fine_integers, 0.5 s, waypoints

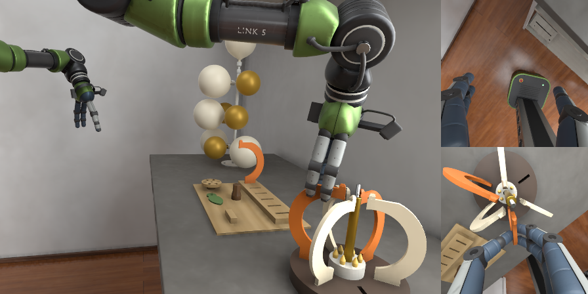R 458 -594 950, -17 6 -98, -89 -43 13, 0, tips 0 -9 144, 12 8 146, -12 8 146. L 345 281 946, 11 -1 -99, 14 -99 2, 126, tips 0 75 145, 12 -74 147, -12 -74 147. Camera 44 -842 1098, 62 76 -19, 78 -63 5
45784,-59440,95003,26055,-16513,-2770,0,0,-889,14447,1152,807,14625,-1152,800,14645,34538,28092,94573,31136,2212,1636,12610,0,7518,14543,1152,-7409,14653,-1151,-7409,14653

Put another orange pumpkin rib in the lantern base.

45385,-59623,94003,26043,-16531,-2692,0,0,914,13494,1151,-790,13828,-1152,-895,13787,34549,28151,94554,31127,2214,1634,12610,0,7519,14542,1152,-7410,14652,-1152,-7410,14652
